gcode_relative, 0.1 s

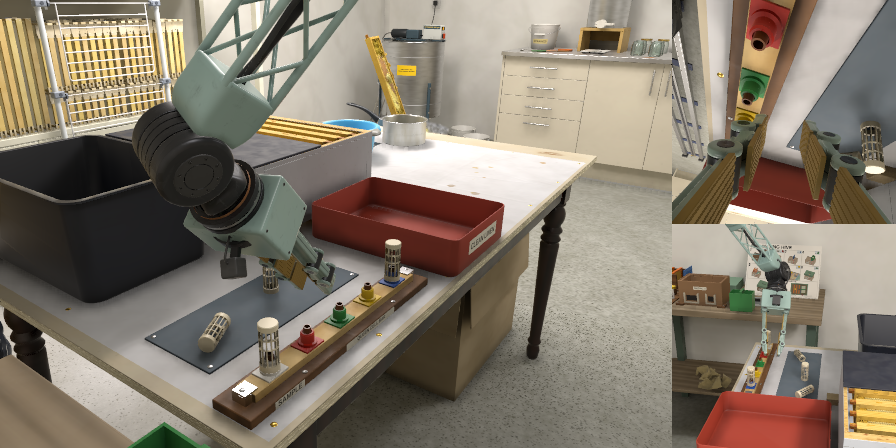R 712 423 855, 7 -68 -73, 98 19 -8, 38. Camera 219 1003 1250, 56 -74 -37, -79 -61 0

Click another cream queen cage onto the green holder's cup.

G91 G1 X8.9 Y16.5 Z-1.9 A3.0 B0.7 C2.6 S37.9
